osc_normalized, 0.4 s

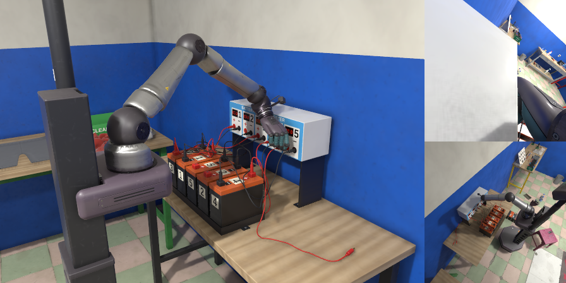R 645 28 1047, 7 -3 -100, -8 -100 3, 0, tips 18 37 105, 19 56 107, 7 45 63, -10 43 56, -22 42 51. Base. Camera -217 -892 1502, 49 81 -32, 85 -53 -2

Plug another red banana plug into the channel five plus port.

[0.018, 0.000, 0.002, 0.000, 0.000, 0.000, 1.00, 0.000, 0.000, 0.000, 0.000, 0.000, 0.000, 0.000, 0.000, 0.000, 0.000, 0.000, 0.000, 0.000, 0.000, 0.000, 0.000, 0.000, 0.000]
